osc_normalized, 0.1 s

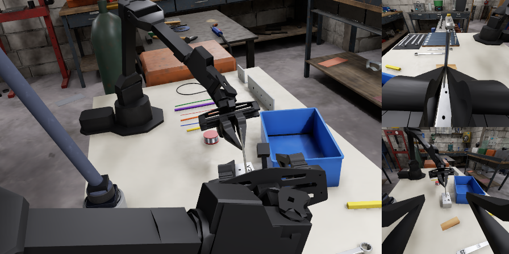R 315 -228 253, 13 95 -28, 99 -11 7, 66. L 341 -4 140, 10 -91 -41, -99 -7 -7, 4. Camera 197 -656 584, 5 87 -50, 99 -12 -11

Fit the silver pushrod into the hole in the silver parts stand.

[0.000, 0.000, 0.000, 0.000, 0.000, 0.000, -1.00, -0.007, -0.002, -0.009, 0.006, 0.038, 0.038, 1.00]
